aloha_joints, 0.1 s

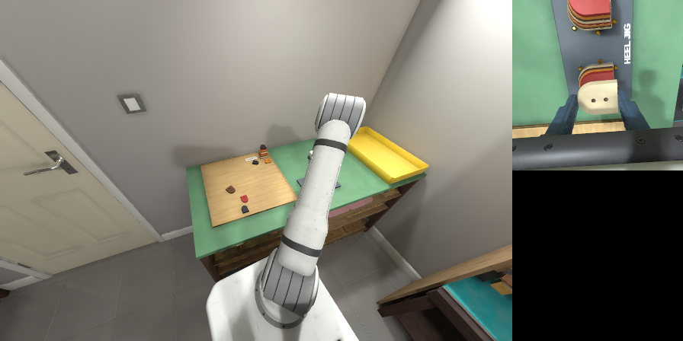R joints 48 44 93 0 43 46, 450 -439 911, 0 -1 -100, -100 8 0, 52. Torso joints 544. Base. Head -25 45. Camera -3 116 1578, 64 -30 -71, -42 -91 0
[0.844, 0.764, 1.620, -0.001, 0.750, 0.811, 0.47, 0.544, 0.000, 0.000, 0.000, -0.434, 0.785]

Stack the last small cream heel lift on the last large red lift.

[0.843, 0.773, 1.619, -0.001, 0.742, 0.812, 0.40, 0.544, 0.000, 0.000, 0.000, -0.435, 0.785]
